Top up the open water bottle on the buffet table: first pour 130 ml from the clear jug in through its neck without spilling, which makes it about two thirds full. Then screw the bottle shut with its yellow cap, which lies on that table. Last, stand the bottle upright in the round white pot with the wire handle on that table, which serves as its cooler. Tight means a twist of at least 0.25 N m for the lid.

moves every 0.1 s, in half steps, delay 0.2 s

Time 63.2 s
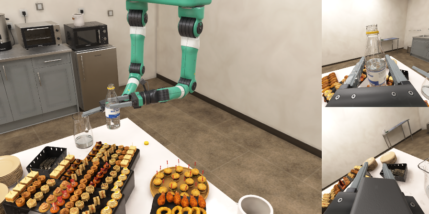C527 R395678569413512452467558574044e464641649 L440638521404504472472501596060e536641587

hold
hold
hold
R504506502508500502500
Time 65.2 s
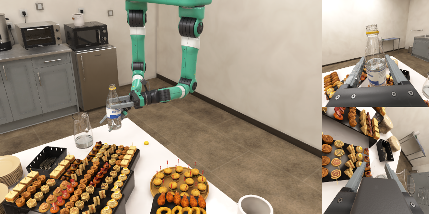C527 R421706582433558453426440531058e467641664 L442638520405504470470501596060e536641587

R575542531566422512500
R577538533562420512500
R579534533556418512500
R583532535552414512500
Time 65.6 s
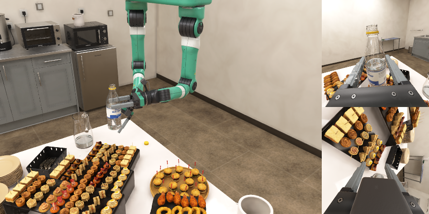C527 R433713587448571453430433475058e466641669 L442638520405504470470501596060e536641587

R583528535548410512500
R585524535544408512500
R585520537538406509500
R585516537534404509500
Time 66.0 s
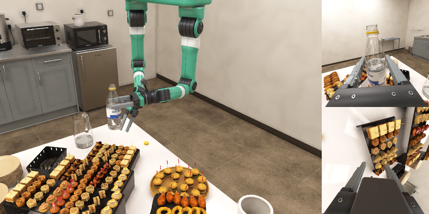C527 R447718593464582455459443429058e465640674 L442638520405504470470501596060e536641587

R585512539528404509500
R587506539524402509500
R585504541520402507500
R583506541516404507500
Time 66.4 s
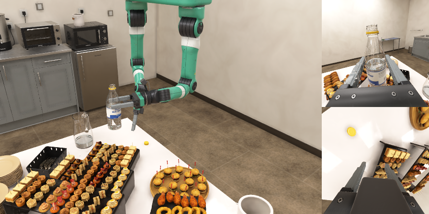C527 R460721599483589457506457410058e463638679 L442638520405504470470501596060e536641587

R577514539514410505500
R561540532518426503500
R543568526524446503500
R523596519534468505500
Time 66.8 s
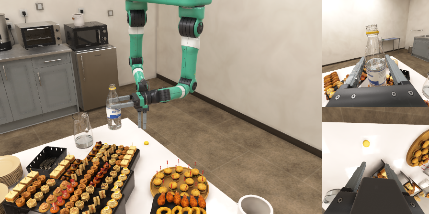C527 R472722605499592461548466419058e461637682 L442638520405504470470501596060e536641587

R511604514538484505500
R502588510534494507500
R500562508526500505500
R498534506
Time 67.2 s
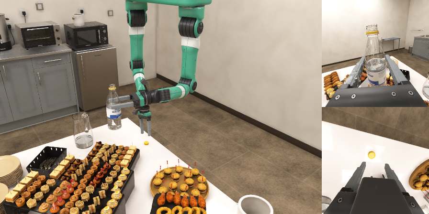C527 R478737609505598479568482429058e463640672 L442638520405504470470501595060e536641587

hold
R498504502504500500500
hold
hold
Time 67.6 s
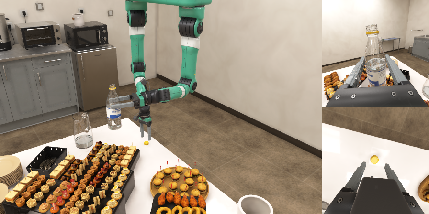C527 R478743610503599487568489428058e465641662 L442638520405504470470501595060e536641587

hold
R502508498502500502500
R502516500508498502500
R504530500514498505500
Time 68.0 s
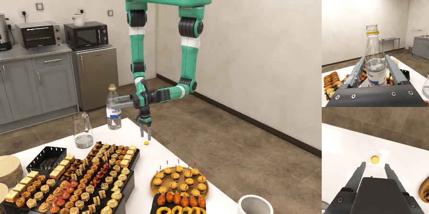C527 R477743610503599489568490428058e466641661 L442638520405504470470501595060e536641587

R504540500518498505500
R504542500516498505500
R502538500512498502500
R500528502
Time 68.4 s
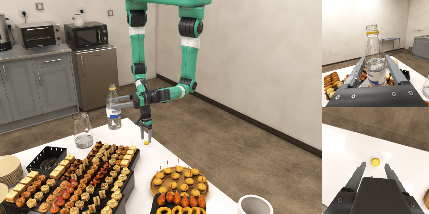C527 R478747610501600495569495428058e467641654 L442638520405504470470501595060e536641587

R500518502
hold
R500504500
hold
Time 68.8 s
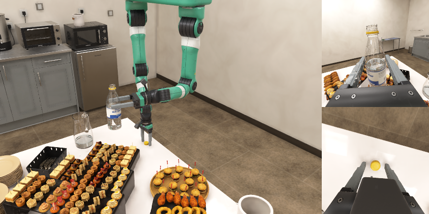C527 R478753611500600500570500428058e470639642 L442638520405504470470501595060e536641587

hold
hold
R500500498500500500460
R500500498500500500460
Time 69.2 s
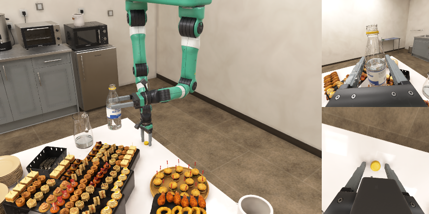C527 R478753611500600500570500428058e471639641 L442638520405504470470501595060e536641587

R500500500500500500460
R500500500500500500461
hold
hold
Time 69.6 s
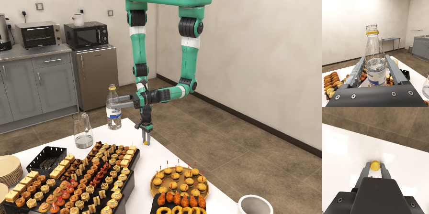C527 R478753610500600500570500428031e471639641 L442638520405504470470501595060e536641587

hold
hold
R500498498498500500500 L502504506496502500500
R500494496496500500500 L501512516492504500500
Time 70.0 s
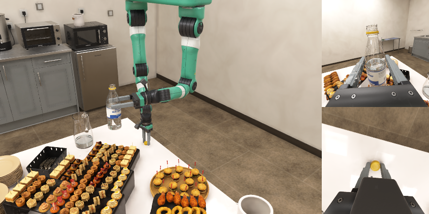C527 R478753611500600500570500428030e471639641 L442638520405504470470501595060e536641587

R500486494490500498500 L505526532484506499500
R500476492484500495500 L506538546478508497500
R502462492480500495500 L508548558472510497500
R502448494478500495500 L508554566468512497500
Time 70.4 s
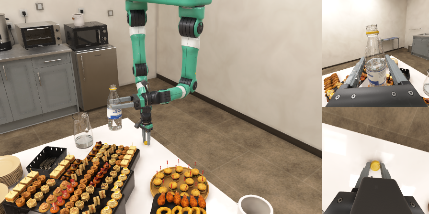C527 R478752610500600498570498428030e470640644 L442640522404503472472504596060e537641589

R498434492476502493500 L508556568466514497500
R494424492476506491500 L509558570466514497500
R487412484474510487500 L509556570466516497500
R479404477473516485500 L509558570466516497500
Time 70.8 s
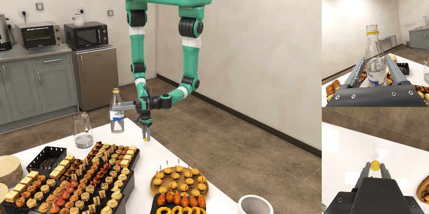C527 R479743609504599485569486429030e466641659 L444649534402500478479523595060e541641593

R471396471469520485500 L510556568464514497500
R463392467467522485500 L509558570464514497500
R461388469466522489500 L509558570464514495500
R459386470466520491500 L509558570466514495500
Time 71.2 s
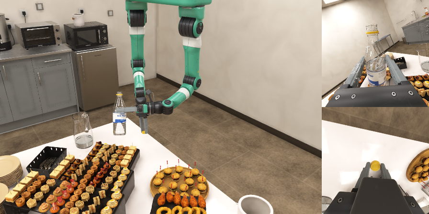C527 R476730606510595472562472427030e464639675 L445658544401499486486539591060e544640596

R459384474466520495500 L510558568466514495500
R459384478466518497500 L509560570466514497500
R459382482466518499500 L509560570464514497500
R458382486468516501500 L509558570464514497500
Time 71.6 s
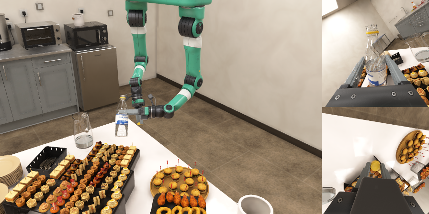C527 R470712601511588453551455427030e470636686 L446667555400499494494556583060e546640598

R460380491468516503500 L508556566466514497500
R462380493470516505500 L508552562468514497500
R464380495470514507500 L506542550474510497500
R464382497472514509500 L505532536480508497500
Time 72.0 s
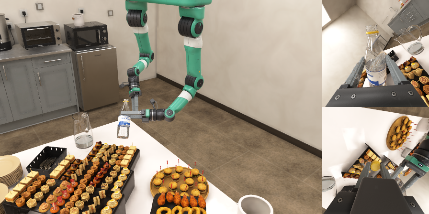C527 R463692599506578438545442432030e478632694 L448677566400501501501571571060e547640597

R468392499476510513500 L503518520
R472410497479504517500
R478442489485494523500
R485474483491486528500
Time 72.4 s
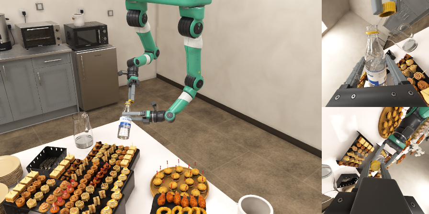C527 R458673598498567426543434438030e487627698 L449683573400502506506579561060e546640595

R491498478497478532500
R495510476501476532500
R499512478501480526500
R499510484501486520500
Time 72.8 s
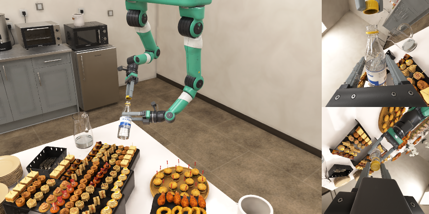C527 R455666596493562422558438447030e488626698 L449683574400503506506579561060e546640595

hold
R500502496
L500498500498500502500
hold
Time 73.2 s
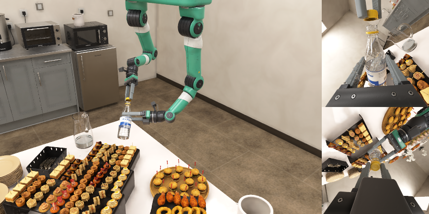C527 R455668593493561421568446451030e484628698 L449683574400503506506579561060e546640595

hold
hold
L500498500498500500496
hold
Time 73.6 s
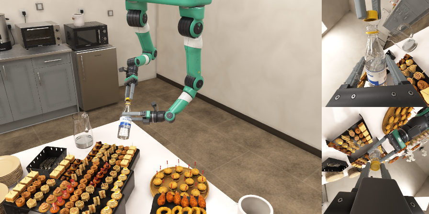C527 R455668593493561421568446451030e483628698 L449683574400502506506579561060e546640595

hold
hold
hold
hold
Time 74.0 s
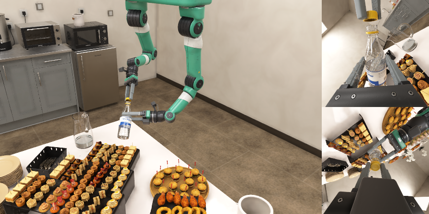C527 R455668593493561421568446451030e483628698 L449683574400503506506579561060e547640595

hold
hold
L500500502
hold
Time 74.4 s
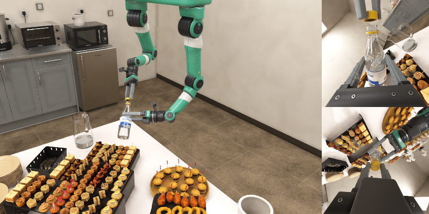C527 R455668593493561421568446451030e483628698 L449683574400503506506579561060e547640595

hold
hold
R500504496500498502500
R498506492500496504500
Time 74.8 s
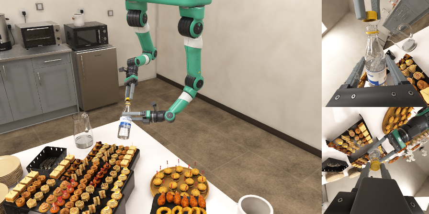C527 R455668593493561421568446451030e483628698 L449683574400503506506579560060e547640595

R498510488500494506500
R499512486500494506500
R499512486502496506500
R498510488502496506500
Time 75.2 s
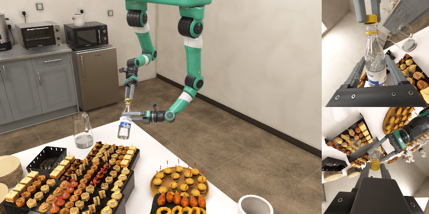C527 R455669592493561421571447453030e483629697 L449683574400503506506579561060e547640595

R498506490
R498506492500498504500
L500498498500500502506
L500498500
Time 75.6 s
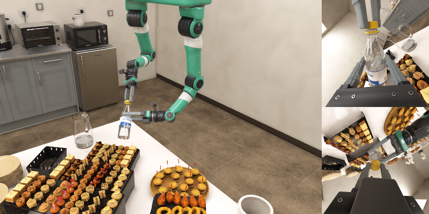C527 R454670590493562422573450454031e481630696 L449684574400503506506579560060e547640595

hold
hold
hold
hold
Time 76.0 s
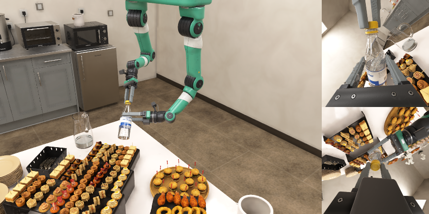C527 R454671590493561422574450454030e480630695 L449684574400503506506579561059e546640595

hold
R500500498497514480500
R500500498495530460500
R500500498492552434500
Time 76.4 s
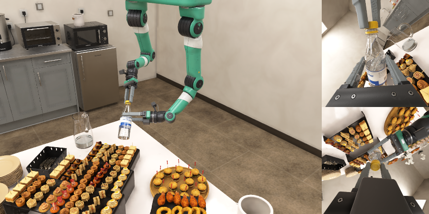C527 R454671590493561421574450454030e480630695 L449684574400503506506579561059e546640595

R500502498491564416500
R500502498489574406500
R500502496490578400500
R502500496490580398500
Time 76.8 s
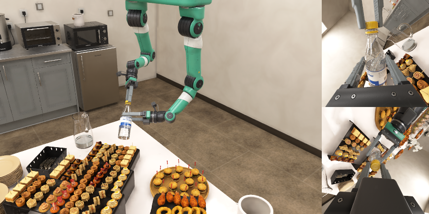C527 R454671590493561421537428441030e480630695 L449684574400503506506579561059e546640595

R500500496490580398500
R500500496490578398500
R500502498490578398500
R500502498490578398500
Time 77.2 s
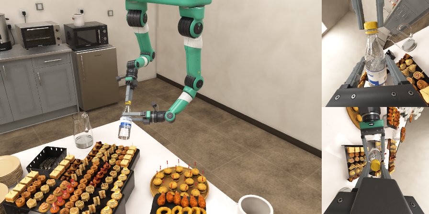C527 R454671590492562422466424444030e480630695 L449684574400503506506579561059e546640595

R502502498490580398500
R502500498490580398500
R502500496490580398500
R500500496488580397500
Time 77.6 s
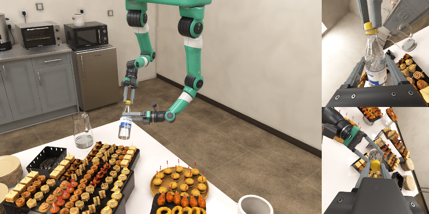C527 R454671590493562422413458475030e480630695 L449684574400503506506579561059e546640595

R500502496488578397500
R500502496488578399500
R500502498488578397500
R502500498490578398500
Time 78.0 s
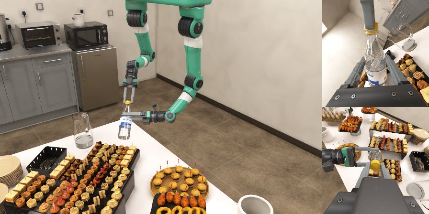C527 R454671590493562422403512519030e480630695 L449684574400503506506579561059e546640595

R500500498490580398500
R502500496490578400500
R500500496490578400500
R500500496488578399500
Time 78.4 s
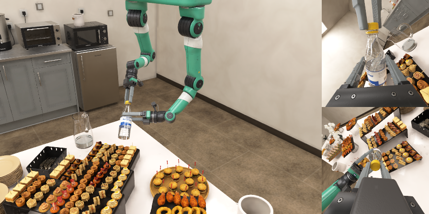C527 R454671590493562422441561553030e480630695 L449684574400502506506579561059e546640595

R500500496488576401500
R500500498489566414500
R500500498492552432500
R500500498496534458500
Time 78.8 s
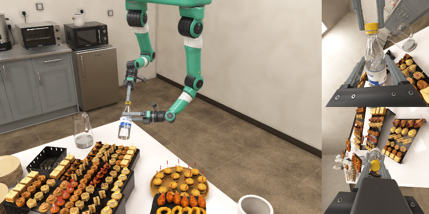C527 R454671589493562422499579562030e480631695 L449684574400502506506579561059e546640595

hold
R502500496498506492500
hold
hold
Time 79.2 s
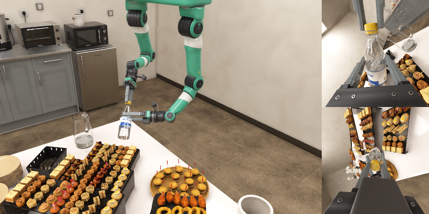C527 R454671589493562422537575556030e480631695 L449684574400503507506579561059e546640595

R500500498
hold
hold
hold
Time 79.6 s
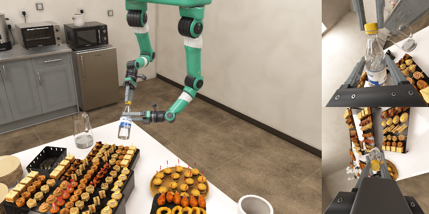C527 R454671589493562422538574555030e480631695 L449684574400503506506579561059e546640595

R500500498497516480500
R500500498493530460500
R500500498492544444500
R500500496492546442500
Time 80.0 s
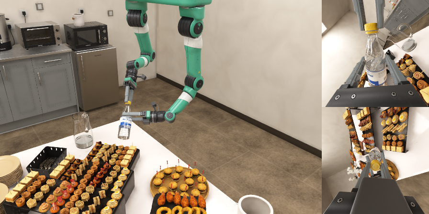C527 R454671589493562422544572553030e480631695 L449684574400503507506579561059e546640595

R502500496496534456500 L500498500500498502506
L500498500500498502506
R500498498
L500496500498500502500
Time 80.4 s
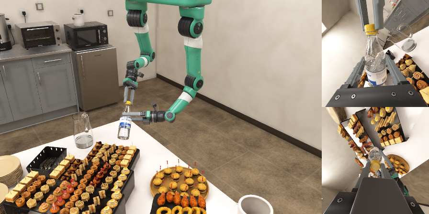C527 R454671589493562422572557539030e480631695 L449684574400503507506579561058e546640595

L500496500498500502506
hold
hold
hold
